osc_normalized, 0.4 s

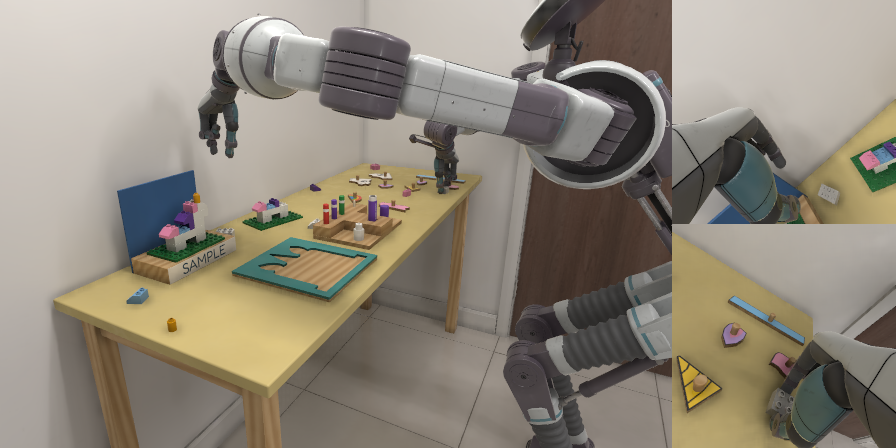R 531 -388 21, 0 1 -100, -13 -99 -1, 14, tips 21 33 153, 23 82 155, 9 54 91. L 900 349 256, 0 1 -100, -98 18 0, 26, tips 21 -26 153, 22 -90 155, 9 -54 93. Base. Camera 91 1189 461, 46 -82 -34, -87 -49 -1

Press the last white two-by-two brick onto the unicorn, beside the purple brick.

[0.074, 0.098, 0.237, 0.000, 0.001, 0.070, 1.00, 0.002, 0.032, -0.007, 0.008, -0.037, -0.011, 0.001, -0.001, -0.030, 0.000, 0.000, 0.000, 0.000, 0.000, 0.000, 0.57, 0.000, 0.000, 0.000, 0.000, 0.000, 0.000, 0.000, 0.000, 0.000, 0.000, 0.000, 0.000]
